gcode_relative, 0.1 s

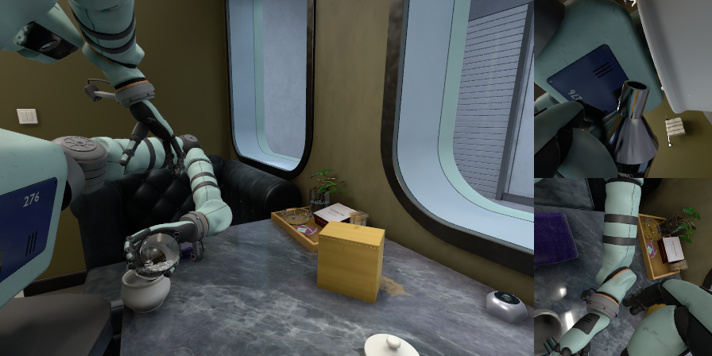R 300 149 1021, -13 -36 -92, 73 59 -34, 81, tips 13 -10 103, 18 89 104, 3 90 105. L 307 54 871, -2 -97 -26, 87 11 -48, 44, tips 14 -11 104, 18 -66 105, 4 -71 105. Camera 438 -376 1105, 15 97 -21, 99 -15 -2

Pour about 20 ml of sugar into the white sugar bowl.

T2 G91 G1 X-1.7 Y2.3 Z3.2 A-3.3 B-1.9 C0.0 S29.6
